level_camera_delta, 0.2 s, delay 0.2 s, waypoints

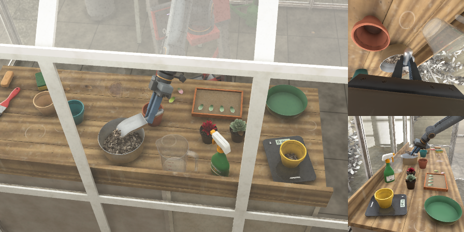R -155 1385 1143, -38 76 -52, 39 -38 -84, 17. Camera 1522, -3 77 64, 100 4 0

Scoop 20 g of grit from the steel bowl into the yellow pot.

R499506520494484521483
